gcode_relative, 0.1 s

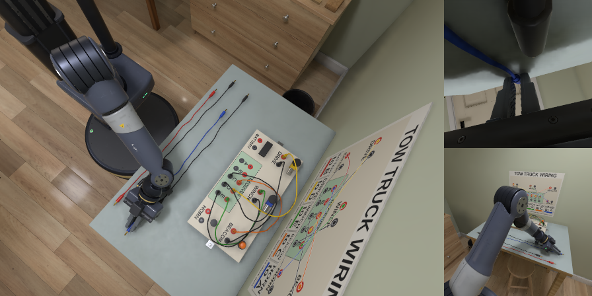R 519 -324 15, 1 -83 -56, 100 2 0, 10. Base. Camera 708 -175 831, -13 29 -95, 80 59 7

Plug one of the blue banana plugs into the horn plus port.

G91 G1 X0.7 Y0.2 Z9.3 A0.0 B-0.1 C-0.3 S0.2
